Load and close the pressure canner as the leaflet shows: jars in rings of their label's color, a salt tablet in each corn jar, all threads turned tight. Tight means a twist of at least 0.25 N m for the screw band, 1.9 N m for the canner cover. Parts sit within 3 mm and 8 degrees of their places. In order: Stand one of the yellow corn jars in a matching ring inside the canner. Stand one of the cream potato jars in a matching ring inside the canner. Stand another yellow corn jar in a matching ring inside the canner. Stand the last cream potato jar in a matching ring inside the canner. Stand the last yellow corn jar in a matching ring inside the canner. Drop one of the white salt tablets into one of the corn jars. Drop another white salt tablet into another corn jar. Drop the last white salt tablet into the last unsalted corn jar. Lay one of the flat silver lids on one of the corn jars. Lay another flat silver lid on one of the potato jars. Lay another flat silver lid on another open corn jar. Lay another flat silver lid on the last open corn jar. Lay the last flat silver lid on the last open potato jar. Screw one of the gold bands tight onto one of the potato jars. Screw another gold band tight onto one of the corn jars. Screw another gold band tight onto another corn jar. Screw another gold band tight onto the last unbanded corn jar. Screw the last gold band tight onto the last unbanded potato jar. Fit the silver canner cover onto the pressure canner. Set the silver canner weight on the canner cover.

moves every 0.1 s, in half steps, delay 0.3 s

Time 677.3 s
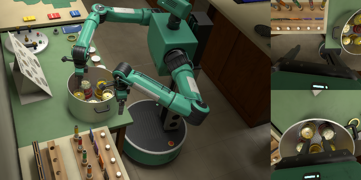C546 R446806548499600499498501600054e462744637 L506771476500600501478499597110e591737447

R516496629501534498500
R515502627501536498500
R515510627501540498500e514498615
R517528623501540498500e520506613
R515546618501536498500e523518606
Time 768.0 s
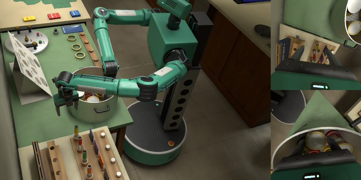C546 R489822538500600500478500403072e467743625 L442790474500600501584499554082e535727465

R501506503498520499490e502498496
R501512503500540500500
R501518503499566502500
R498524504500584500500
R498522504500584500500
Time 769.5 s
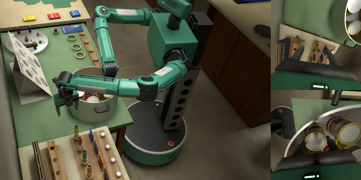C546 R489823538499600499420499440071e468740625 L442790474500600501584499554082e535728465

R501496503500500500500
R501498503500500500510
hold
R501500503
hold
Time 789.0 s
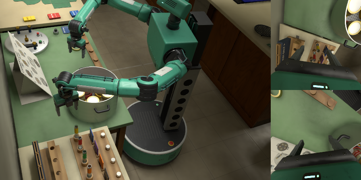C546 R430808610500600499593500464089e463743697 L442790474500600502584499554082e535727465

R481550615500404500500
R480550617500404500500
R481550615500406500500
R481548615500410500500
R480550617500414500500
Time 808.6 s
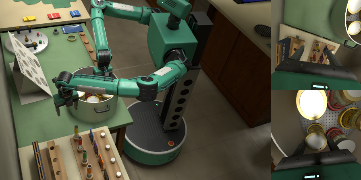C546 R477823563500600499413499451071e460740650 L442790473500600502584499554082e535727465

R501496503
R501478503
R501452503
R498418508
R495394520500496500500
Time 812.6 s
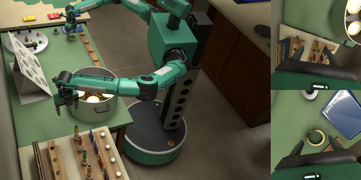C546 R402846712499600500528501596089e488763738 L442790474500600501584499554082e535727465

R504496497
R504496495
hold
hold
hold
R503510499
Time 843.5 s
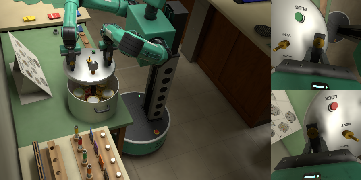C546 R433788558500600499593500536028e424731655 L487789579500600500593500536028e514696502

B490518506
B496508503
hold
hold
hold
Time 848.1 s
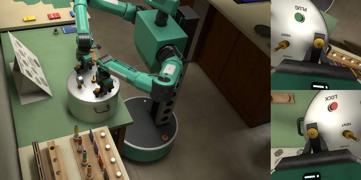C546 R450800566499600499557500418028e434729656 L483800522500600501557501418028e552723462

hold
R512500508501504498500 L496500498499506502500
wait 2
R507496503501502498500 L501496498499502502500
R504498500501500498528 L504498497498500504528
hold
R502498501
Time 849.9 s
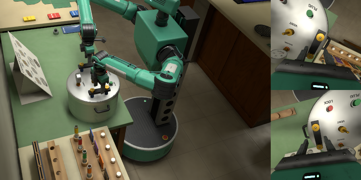C546 R453784572500600499539499408048e437720664 L477787516499600501569501427056e553718464

R444540609500450500500 L444506427500416500500e476498509
R445540607502450501500 L441508419500418500500e467504509
R445540607502450501500 L438516416498420499500e462524502
R443540608500452500500 L441522419497420501500e458534500
R443542608500452500500 L459530441497428501500e466526502
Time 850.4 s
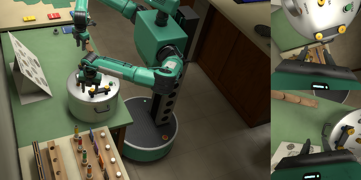C546 R438785599500600498576499435040e437729693 L465783501500600502600500501056e551715466

R444542609500450500500 L477528469499440502500e476512504
R445540607500450500500 L494516490499464502500
R445540607502450501500 L501506498
R443540606501452503500e541526559
R443540606499450502500
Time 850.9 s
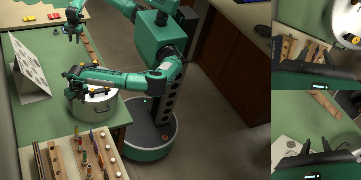C546 R422797628500600499597500476040e446741719 L452790484500600501577500564056e543720467

R443538606500450500500
R443540606500450500500
R443540606502450501500
R443540606501450503500
R444540604499450502500e518512517
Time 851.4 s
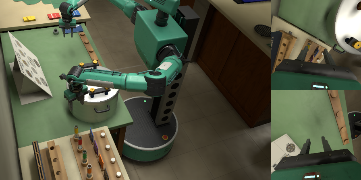C546 R406808657500600499598500521040e457749736 L452791484499600501573500569056e543720467

R443540606500452500500e511504510
R442540605502450501500
R442540605501450503500
R443540606501454503500
R444540604502456501500
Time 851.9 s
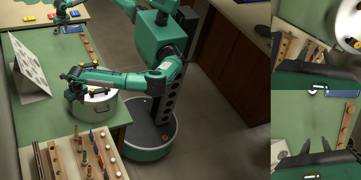C546 R390820686500600499579501562040e464753742 L452790484499600501573500568056e543720467

R444544600500456500500
R448548592499456502500
R461546568501458503500
R479538539501462503500
R491520514501476503500
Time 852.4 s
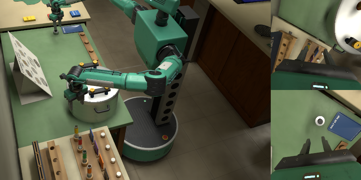C546 R374832714500600499546500589040e462757741 L452790484499600501573500568056e543720467

R499504502
R502498496500498500500
hold
R502496496
hold
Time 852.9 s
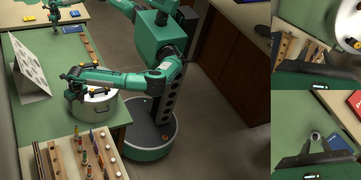C546 R368840725499600500521501598040e458760737 L452791484499600501573500568056e543720467

hold
hold
R502496496
hold
hold
R503496499
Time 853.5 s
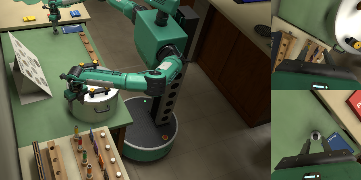C546 R368840725500600499521501598040e458760737 L452791484499600501573500568056e543720467

hold
R503502499
R503516499
R503526499e488504488
R503528499
R501520498
R503510499
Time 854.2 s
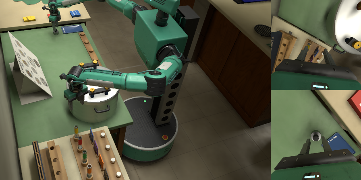C546 R368843724500600499521501598040e458761737 L452791484499600501573500568056e543720467

R503502499
hold
R503498499502500501460
hold
R503496499
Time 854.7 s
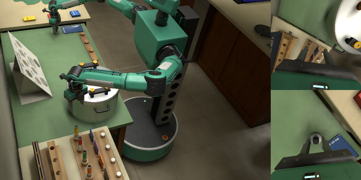C546 R368847724500600499521501598040e456762735 L452791484499600501573500568056e543720467

hold
R504484495
R510464489
R521442466
R538426434
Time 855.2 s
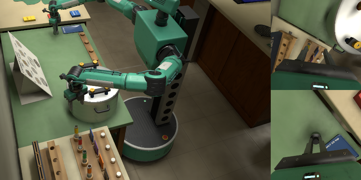C546 R368847724499600500521500598021e457762735 L452791484499600501573500568056e543721467

R551426407
R558436395498498499500 L504500497
R560446391
R561450389e497484496
R561450389e491482491
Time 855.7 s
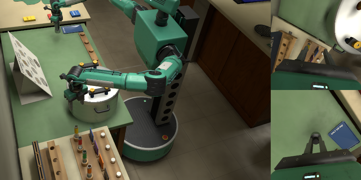C546 R377832709499600500521500598021e462757741 L452790484499600501573500568056e543721467

R562450388e486482487
R561450389
R562450388
R562450388
R561452389
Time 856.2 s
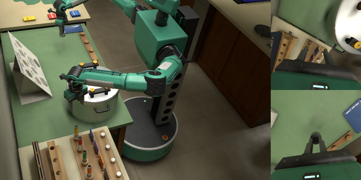C546 R392819680499600500520501598021e463753742 L452791484499600501573500568056e543721467

R561450389500498500500e456474448
R561450389e454470443
R561450389e453470436
R560452391e452472429
R560452391e453470422
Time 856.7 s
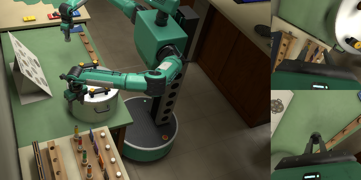C546 R408807650499600500520500598021e455749733 L452791484499600501573500568056e543721467

R558452390e455466417
R560452391e459464410
R559452393e463464405
R559450393e468462399
R559452393500498500500e473460392
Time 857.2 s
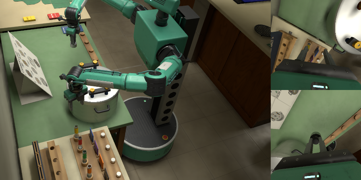C546 R424795621499600500519501598021e443740715 L452791483499600501573500568056e543720467

R560452391e480462389
R560454391e488464386
R560458391e494468387
R561462389e501470381
R561470389e508474380
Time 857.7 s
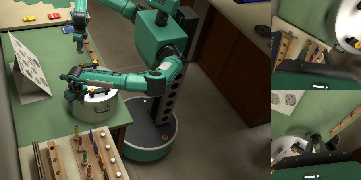C546 R440782591499600500519500598021e436729687 L452791483499600501573500568056e543720467

R561478389e514482381
R562486388e520490379
R562496388e527496378
R551510407e525504399
R535522439498498499500e516514433
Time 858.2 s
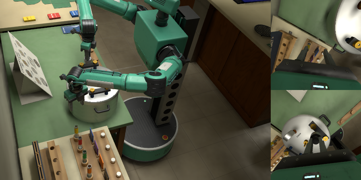C546 R456775561500600500519500598021e437721655 L452791483499600501573500568056e543720467

R515522472e506514468
R504512495
hold
hold
hold
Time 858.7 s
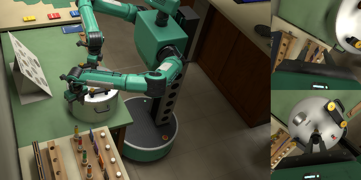C546 R466779542500600500518500598021e443722633 L452791483499600501573500568056e543720467

hold
hold
R499498506
R498500508
hold
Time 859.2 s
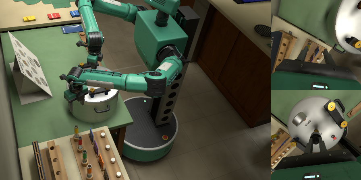C546 R466779542500600499518501598021e443722633 L452791483499600501573500568056e543720467

hold
hold
R503504504
R505512504
R502514505
R501508503
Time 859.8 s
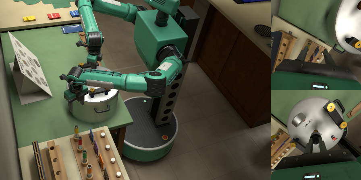C546 R466780543500600499518501598021e442722634 L452791483499600501573500568056e543720467

R501506503
R503504504
hold
R501500503
hold
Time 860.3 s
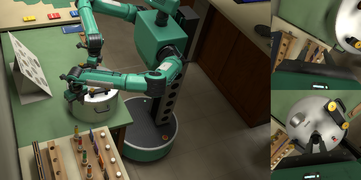C546 R466783543500600499518501598021e442724633 L452791483499600501573500568056e543720467

hold
R501510503
R501522503
R501524503
R501516503
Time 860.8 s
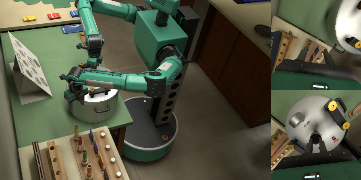C546 R466784543500600499518501598021e442724633 L452791483499600501573500568056e543720467

R501508503
R501504503499500502513
hold
hold
hold
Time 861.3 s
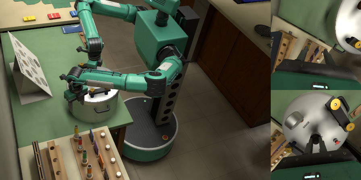C546 R466789543500600499518501598021e441727633 L452791483499600501573500568056e543720467

R501494503
R503478504
R510460507
R532438517
R558426527
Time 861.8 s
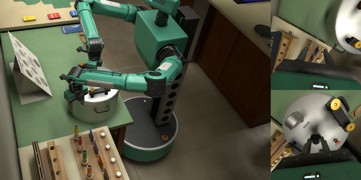C546 R466789543499600499518501598034e441727633 L452791483499600501573500568056e543720467

R582440537
R591462541e515464505
R576480536e513472502
R552488525
R527494513
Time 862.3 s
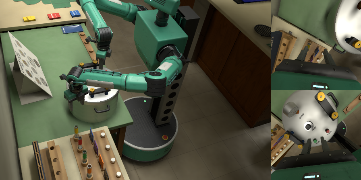C546 R480774549499600499518501598034e444718635 L452791483499600501573500568056e543720467

hold
hold
hold
hold
hold
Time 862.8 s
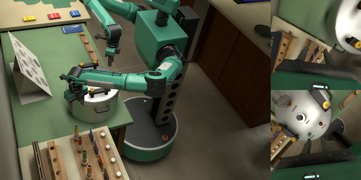C546 R489772553499600499518501598034e446713635 L452791483499600501573500568056e543720467

hold
hold
hold
hold
hold
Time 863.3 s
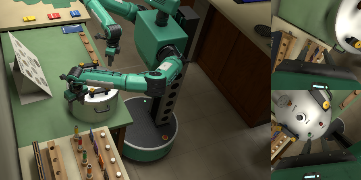C546 R489772553500600499518501598034e446713635 L452791483499600501573500568056e543720467

hold
hold
hold
hold
hold
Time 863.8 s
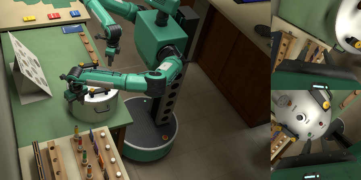C546 R489772553500600499518501598034e446713635 L452791483499600501573500568056e543720467

done
